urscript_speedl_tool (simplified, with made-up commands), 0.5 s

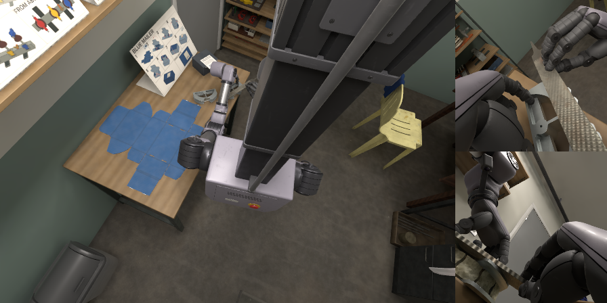R 233 1085 948, -66 10 75, -7 -100 7, 0, tips 16 39 124, 21 54 125, 5 54 125, -11 54 122, -29 50 109. L 125 1086 943, 0 100 0, -69 0 -73, 55, tips 16 -1 124, 25 -99 125, 5 -43 74, -11 -40 66, -27 -37 60. Base. Camera 1940, 9 90 42, 99 -10 0

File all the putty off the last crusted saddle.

right: speedl(in_tool([-0.052, 0.002, -0.002, 0.00, 0.00, 0.00]), a=5)
right: rq_move(255)
right: set_thumb([0.000, 0.000, 0.000])
right: set_index([0.000, 0.000, 0.000])
right: set_middle([0.000, 0.000, 0.000])
right: set_ring([0.000, 0.000, 0.000])
right: set_little([0.000, 0.000, 0.000])
left: speedl(in_tool([0.000, 0.000, 0.000, 0.00, 0.00, 0.00]), a=5)
left: rq_move(32)
left: set_thumb([0.000, 0.000, 0.000])
left: set_index([0.000, 0.000, 0.000])
left: set_middle([0.000, 0.000, 0.000])
left: set_ring([0.000, 0.000, 0.000])
left: set_little([0.000, 0.000, 0.000])
set_base([0.000, 0.000, 0.000])
